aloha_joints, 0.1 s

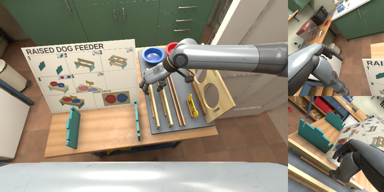R joints 66 61 -81 118 101 -43 -40, 452 -40 100, -1 0 -100, -13 99 1, 34, tips 16 22 123, 26 72 125, 6 72 124, -13 40 67. L joints 33 133 -42 129 81 -53 79, 468 501 333, 0 0 -100, -71 -70 0, 96, tips 17 13 122, 29 -106 123, 6 -107 125, -18 -107 121. Torso joints 748. Base. Head 0 60. Camera 117 0 626, 50 0 -86, 0 -100 0
[0.568, 2.328, -0.737, 2.243, 1.413, -0.921, 1.387, 1.00, 0.017, 0.013, 0.122, 0.029, -0.106, 0.123, 0.006, -0.107, 0.125, -0.018, -0.107, 0.121, 1.160, 1.072, -1.410, 2.051, 1.768, -0.754, -0.690, 0.35, 0.016, 0.022, 0.123, 0.026, 0.072, 0.125, 0.006, 0.072, 0.124, -0.013, 0.040, 0.067, 0.748, 0.000, 0.000, 0.000, -0.001, 1.045]

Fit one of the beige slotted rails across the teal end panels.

[0.567, 2.328, -0.736, 2.242, 1.413, -0.922, 1.386, 1.00, 0.017, 0.013, 0.122, 0.029, -0.106, 0.123, 0.006, -0.107, 0.125, -0.018, -0.107, 0.121, 1.156, 1.067, -1.414, 2.047, 1.761, -0.750, -0.690, 0.33, 0.017, 0.024, 0.123, 0.025, 0.069, 0.125, 0.006, 0.070, 0.124, -0.013, 0.040, 0.066, 0.748, 0.000, 0.000, 0.000, -0.001, 1.044]
